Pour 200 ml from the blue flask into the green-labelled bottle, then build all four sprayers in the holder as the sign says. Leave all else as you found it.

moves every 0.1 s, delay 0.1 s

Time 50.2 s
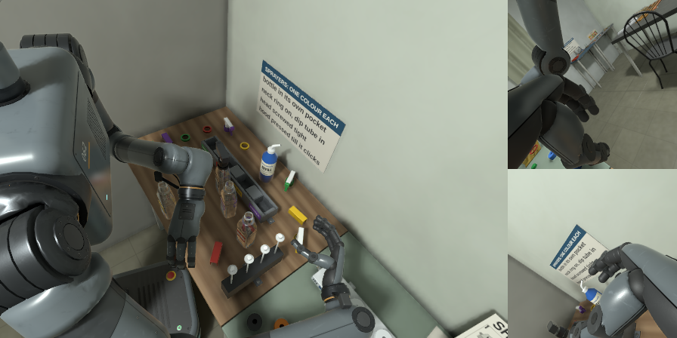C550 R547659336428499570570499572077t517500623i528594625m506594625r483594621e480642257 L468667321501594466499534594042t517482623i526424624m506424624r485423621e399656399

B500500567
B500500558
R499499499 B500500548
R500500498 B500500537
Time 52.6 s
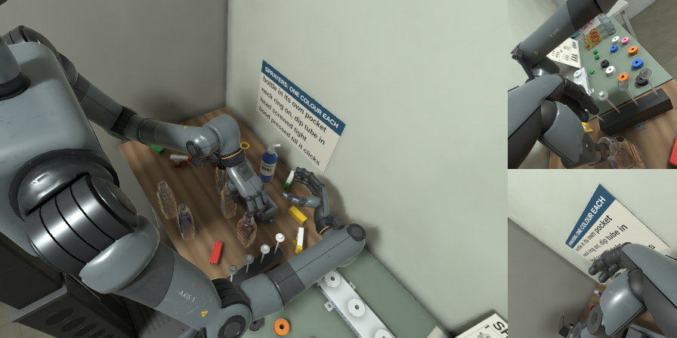C550 R541659371413499550550499587077t517500623i528594625m506594625r483594621e496642281 L506668356502600498426503567042t517482623i526424624m506424624r485423621e411648409

L505520503
L499513500
hold
L500500500500500500500
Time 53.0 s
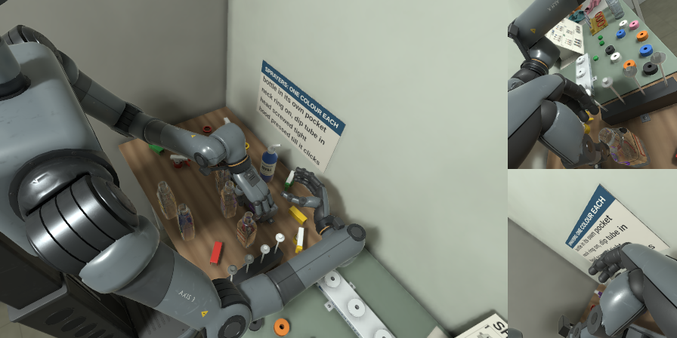C550 R540659371413499550550499587077t517500623i528594625m506594625r483594621e496642281 L509674357500600500422500562042t517482623i526424624m506424624r485424621e414646411

hold
L500501500
L500506499
L500513499
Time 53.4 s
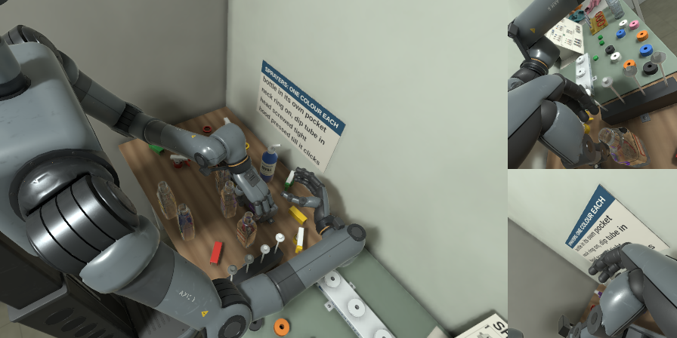C550 R541659371413499550550499587077t517500623i528594625m506594625r483594621e496642281 L509675357500600500422500562042t517482623i526424624m506424624r485424621e414646411

L500520500
L500524500t500498500i500502500m500502500r500503500
L500521500t500497500i500501500m500501500
L500515500t501491499i500504500m500502500
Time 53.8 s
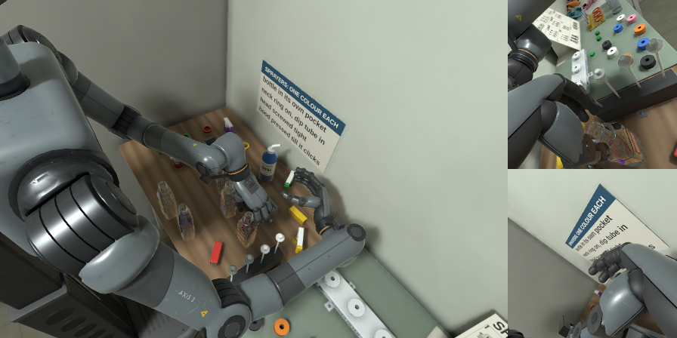C550 R541659371413499550550499587077t517500623i528594625m506594625r483594621e496642281 L509684357499600500422499562040t517481623i526425624m506425624r485425621e412648410

L500509500t500499500i500500501m500500501
Lt500494499i500504500m500503500
Lt499503501i500501500m500502500
Lt500500501i500504500m500503500r500503500
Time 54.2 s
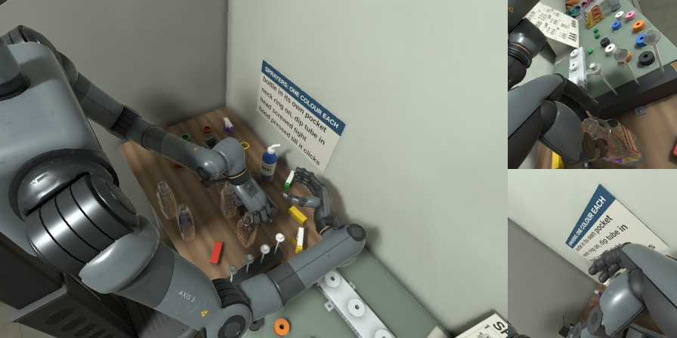C550 R540659371413499550550499587077t517500623i528594625m506594625r483594621e496642281 L509687357500600500422499562032t517476623i526428625m506426625r485426621e412648409

Lt500495501i499508500m500507500r501509500
Lt500488500i499512500m500512500r501512500
Lt500494500i500503500m500506500r501507500
Lt500495498i500502499m500501499r500505500
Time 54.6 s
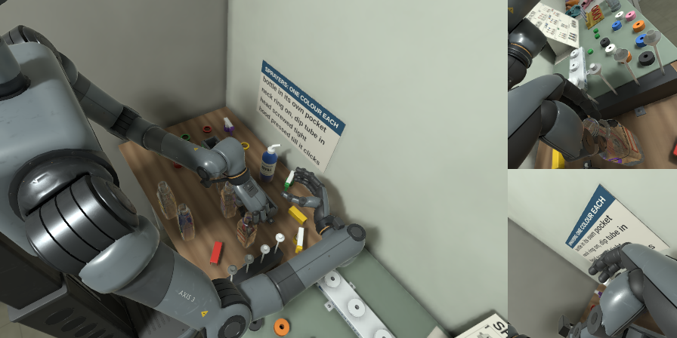C550 R540659371413499550550499587077t517500623i528594625m506594625r483594621e496642281 L509687357500600500422500562020t517472624i525436625m506434625r486436621e412648409

Lt501488496i500506498m500502498
Lt502484495i499509497m500504498
Lm500505498
Lt502485496i499510497m500507498r500501500
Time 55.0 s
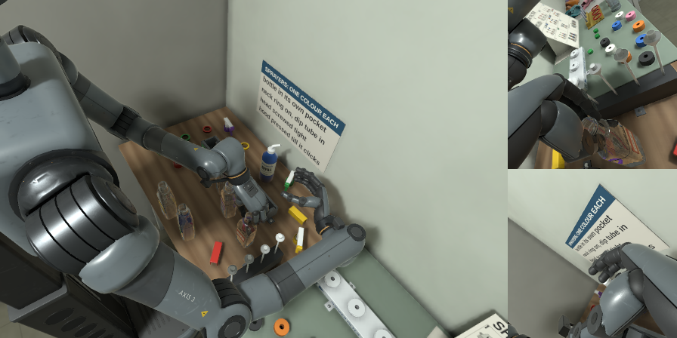C550 R541659371413499550550499587077t517500623i528594625m506594625r483594621e496642281 L509687357500600500422500562019t517470623i525436625m506433625r486439621e412648409

hold
Lm500506498
hold
hold
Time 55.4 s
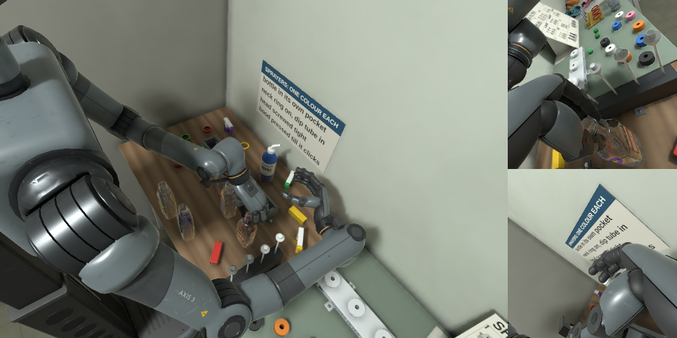C550 R540659371413499550550499587077t517500623i528594625m506594625r483594621e496642281 L509687357500600500422499562018t516470623i525436624m506434625r486440621e412648409

R499500500500500499500 Lt502484495i499510497m500506498
R498499500498498496500 Lt502483495
R496499501495496489500e502498498
R494497501491493482500e503497497 Lt503483495i499511497m500507498
